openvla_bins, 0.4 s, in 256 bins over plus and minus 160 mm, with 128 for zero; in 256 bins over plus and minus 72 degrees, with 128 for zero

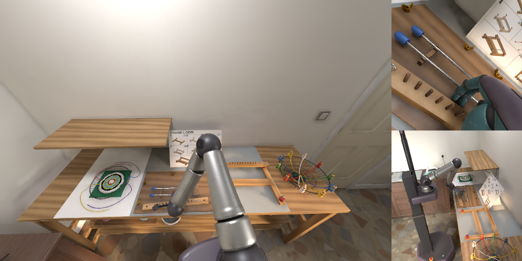R -124 461 827, 0 80 60, -11 -60 79, 50, tips 15 15 124, 24 79 126, 6 79 125, -10 40 66, -21 40 59. Base. Camera 889, 0 -80 -60

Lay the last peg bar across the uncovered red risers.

128 128 128 128 128 128 46 128 141 128 128 113 128 128 114 128 128 128 128 128 128 128 128 128 128
